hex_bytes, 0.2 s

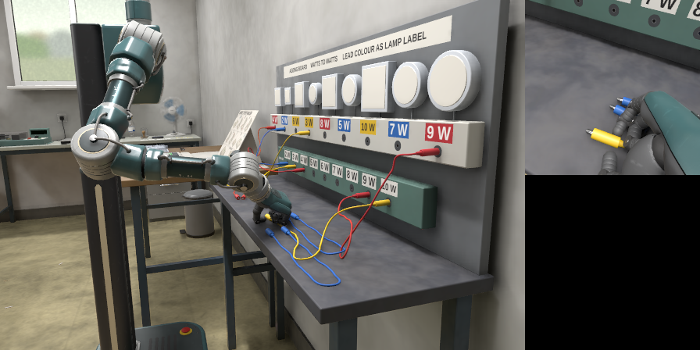R 9 309 996, -18 88 45, 92 -1 40, 9, tips 17 30 106, 18 65 108, 6 43 74, -10 40 66, -21 39 60. Base. Camera 1085, 0 18 98, 100 3 0

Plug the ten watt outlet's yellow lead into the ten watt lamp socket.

7FA7FA80F800800800F6C8028287FD8017CE801800800800800800800800800800800800800
